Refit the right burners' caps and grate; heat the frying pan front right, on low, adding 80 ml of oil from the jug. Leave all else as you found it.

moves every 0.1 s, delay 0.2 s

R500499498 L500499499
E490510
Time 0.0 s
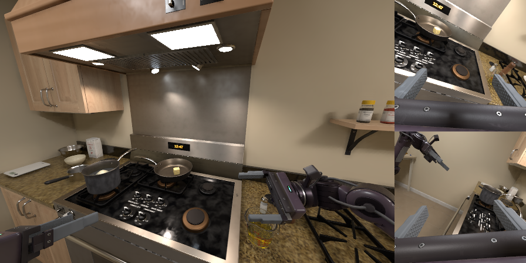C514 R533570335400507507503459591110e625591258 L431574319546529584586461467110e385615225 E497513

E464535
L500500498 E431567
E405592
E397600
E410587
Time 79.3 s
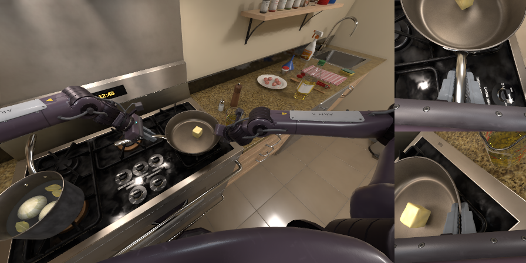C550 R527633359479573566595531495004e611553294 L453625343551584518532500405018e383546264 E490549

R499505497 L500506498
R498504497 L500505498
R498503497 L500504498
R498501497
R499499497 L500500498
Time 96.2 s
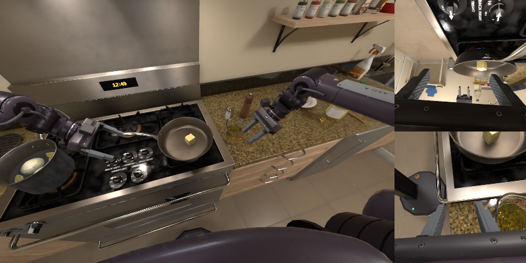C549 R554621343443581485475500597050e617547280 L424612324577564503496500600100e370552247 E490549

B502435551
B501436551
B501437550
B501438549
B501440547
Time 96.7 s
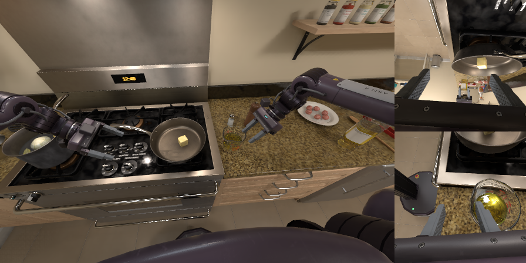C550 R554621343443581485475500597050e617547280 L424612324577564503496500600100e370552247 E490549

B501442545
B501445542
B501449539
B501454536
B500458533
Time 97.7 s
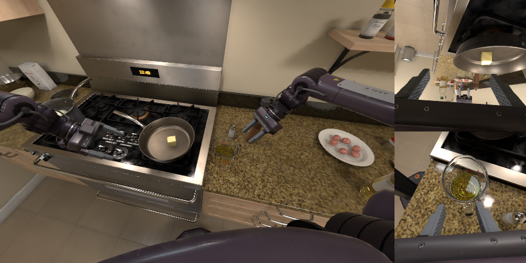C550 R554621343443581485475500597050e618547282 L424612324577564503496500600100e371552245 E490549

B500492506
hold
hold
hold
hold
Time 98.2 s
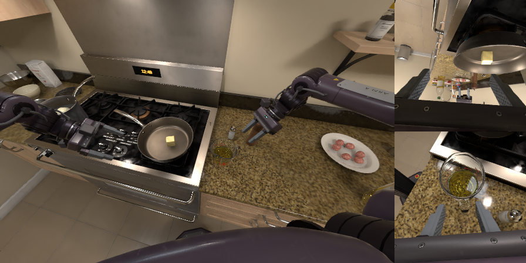C550 R554621343443581485475500597050e619547283 L424612324577564503496500600100e373552244 E490549

hold
hold
R500503499501500498500
R498507499501500496500
R495513500502499492500
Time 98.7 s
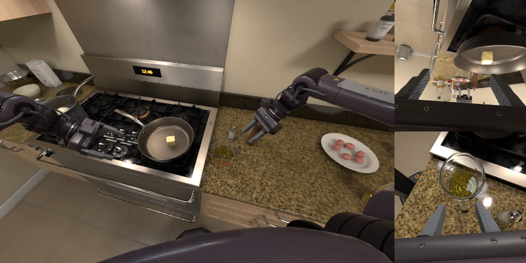C550 R554621343443581485475500597050e619547283 L424612324577564503496500600100e373552244 E490549

R494519501503499488500
R493525501504499487500
R493530500503499488500
R494531499502500493500
R495530499502500497500
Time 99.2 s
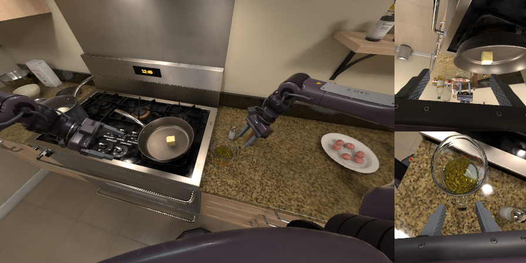C550 R552631344459591488473500596050e616547287 L424612324577564503496500600100e373552244 E490549

R496529498501500499500
R497527497
R496523497
R496518498
R497513498
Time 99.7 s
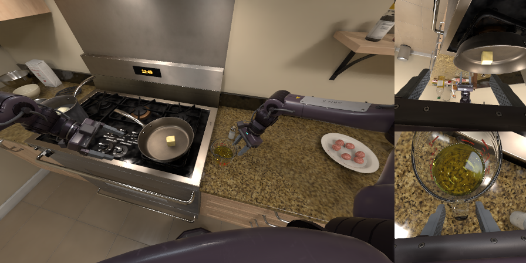C550 R549648343464593490473500596050e612551293 L424612324577564503496500600100e373552244 E490549

R498510498
R499506498
R500501499
hold
hold
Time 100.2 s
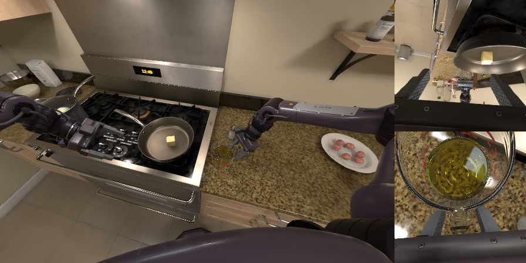C550 R548654343464593490473500596050e611553295 L424612324577564503496500600100e373552244 E490549

R500499499500500500460
R500499499500500500460
R501499499500500500460
hold
R500500499500500500464
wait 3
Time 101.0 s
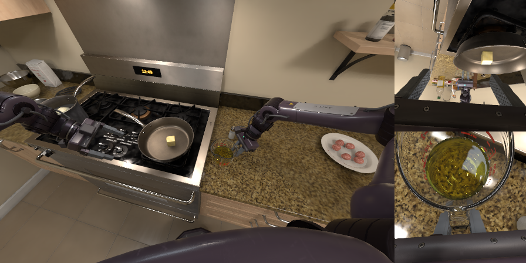C550 R548654343464593490473500596023e611553295 L424612324577564503496500600100e373552244 E490549

hold
hold
R500495498
R499489498500500501500e499494500 L500500499
R499482499500500502500 L501501498
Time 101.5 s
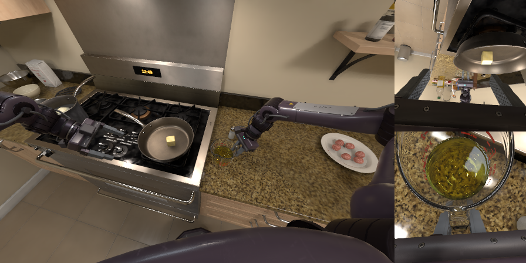C550 R548654343464593490473500596023e611553295 L424612324577564503496500600100e373552244 E490549

R500476499 L501502497
R497466497500502502500 L501502497
R496459495500503502500 L501502497500499500500
R494456493500504502500 L501504497
R491456491499505502500 L501505497
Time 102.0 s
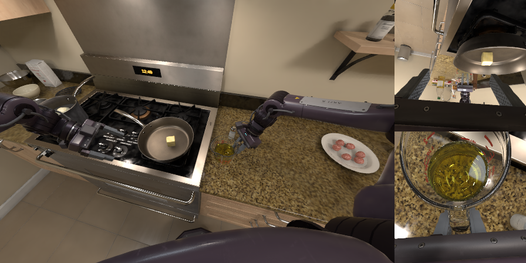C550 R547644342464593490474500597023e613550291 L425613323577564503496500600100e373553244 E490549

R487457488499508502500 L501506498501499500500
R484460486500511502500 L501506498
R481466483500514502500 L501505497500499500500
R478473482500515502500 L501505497
R477479484500516502500e501496497 L501504498500499501500
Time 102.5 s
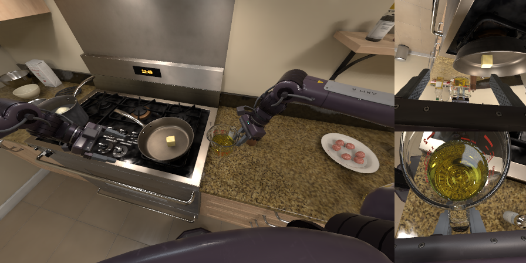C550 R542622337463593496488500599023e618546285 L425616323577564505494500600100e373554242 E490549

R476484485500516502500e497494501 L501503498
R476488486500516502500e496496504 L501502498
R476491486500516502500e496496506 L500502498
R476494486500516503500e493495508
R476495487500516503500e490493511 L501501498
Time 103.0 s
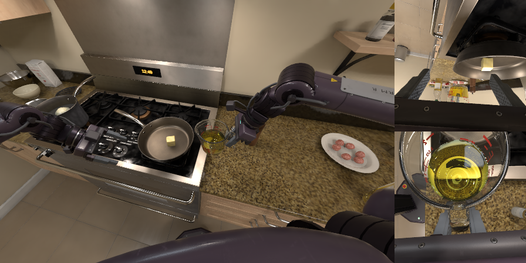C550 R529613329463593508519499598023e618544284 L426618323576565505493500600100e373555242 E490549

R476496487500516503500
R475497488500516502500 L501499499500499500500
R474498489500516502500 L500499499
R473498490501516502500
R472499491501516502500
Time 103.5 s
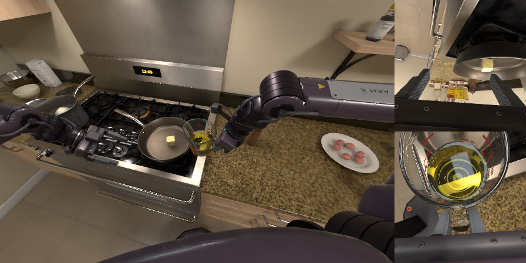C550 R516612323467592518549500587023e610539292 L426619323576565506492500600100e372555242 E490549

R472499491501516502500
R472499492501516501500
R471499492501516501500e451487521
R470500493501516502500e448488516
R471500494502516502500e450490512
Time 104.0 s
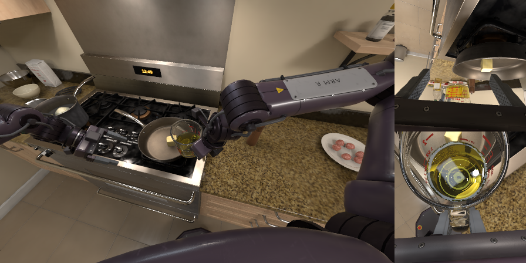C550 R501613318475593528573500568023e590532306 L426619323576564506492500600100e373555242 E490549

R471500494501516502500e447486505
R471500496501516502500e446484499
R470501497502516502500e446483494
R470501497502516501500e446487491
R472501498502515501500e450488487
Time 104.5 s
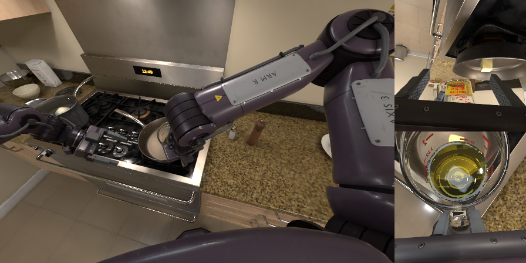C550 R484615316484593534591500542023e560524311 L426619323576564506492500600100e373555242 E490549

R474501499502514501500e456492487
R481499499502510501500e467496489
R489498499502506501500e479497491
R497498499e489498494
R501497499
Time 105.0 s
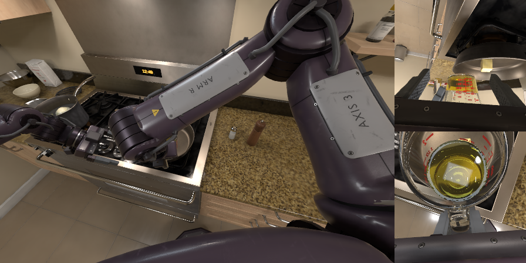C550 R469618315495593537599500516023e536519306 L426619323576564506492500600100e374555242 E490549

R502496499503500501500
hold
hold
R501495498500500500500
R502492496498500499500
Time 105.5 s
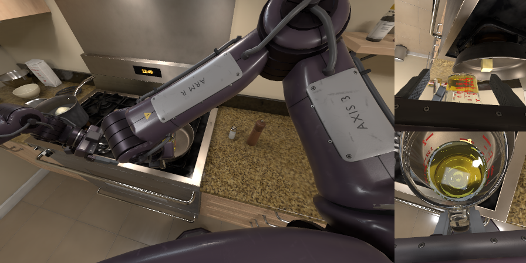C550 R467618315495592538599500513023e534518304 L426619323576564506492500600100e373555242 E490549

R503488494495500499500
R503485493492500499500
R502484493490500499500
R502486494489500499500
R501487496489500499500
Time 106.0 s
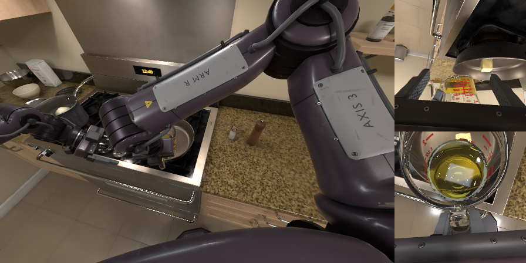C550 R468614313497596528599500513023e537518305 L426619323576564506492500600100e373555242 E490549

R501487498489501499500e502497499
R501488498489500499500e499492495
R501488499489500499500e497495496
R501489499490500499500e495500498
R502490500490500499500e494502500
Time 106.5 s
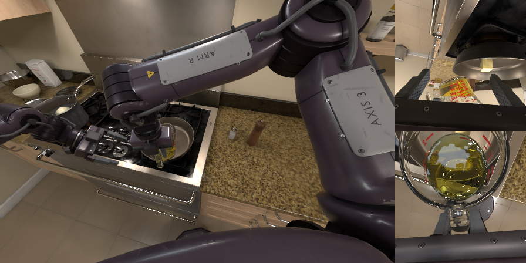C550 R468608311500600503599500513023e540517305 L426619323576564506492500600100e373555242 E490549

R502492500493500499500e494501500
R501494500497500500500e494501499
R501496499499500500500e495500498
Re496500499
hold
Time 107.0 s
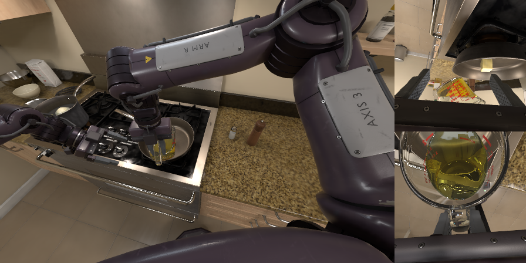C550 R468605312502599486599500513023e539518305 L426619323576564506492500600100e373555241 E490549

hold
R502497500
hold
R503497500
R503497500
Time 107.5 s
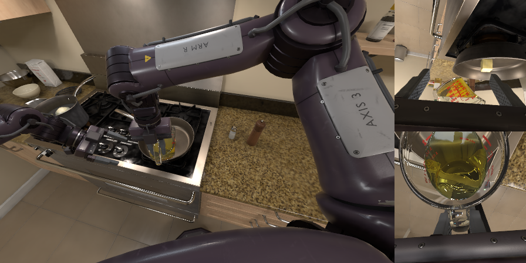C550 R468605312502599485599500513023e539518306 L426619323576564506492500600100e373555242 E490549

hold
hold
hold
hold
hold
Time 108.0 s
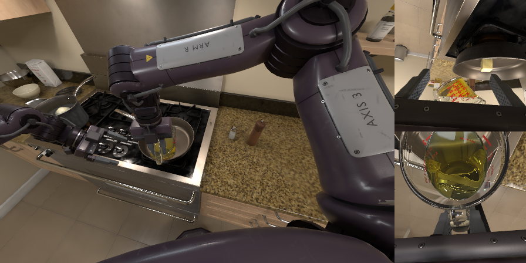C550 R468605312502599485599500513023e539518306 L426619323576564506492500600100e373555242 E490549

hold
hold
hold
hold
R502497500500500500500
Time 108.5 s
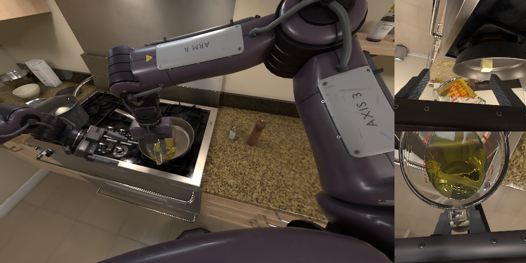C550 R468605312502599485599500513023e539518306 L426619323576564506492500600100e373555242 E490549

R501496500498500500500
R501495500497500500500
R501495500497500500500
R501495500497500500500e492498496
R501495500497500500500e491496495
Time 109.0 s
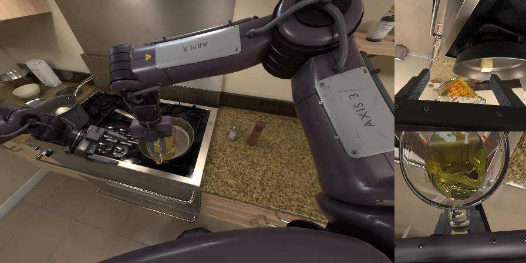C550 R468605312503598481599500513023e539518306 L426619323576564506492500600100e373555242 E490549

R501495500497500500500e490496495
R501495500497501500500e490496495
R501495501497501500500e490499496
R501495501497500500500e489501497
R501496500497500500500e489500497
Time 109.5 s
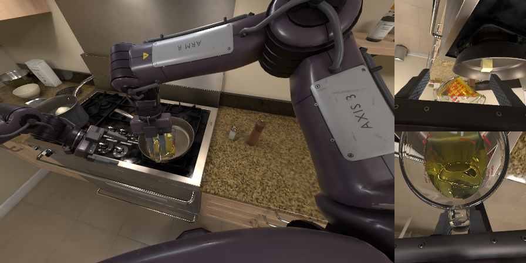C550 R468603313504596472599500512023e536517304 L426619323576564506492500600100e373555242 E490549

R502496500498500500500
R502496500499500500500
hold
hold
hold
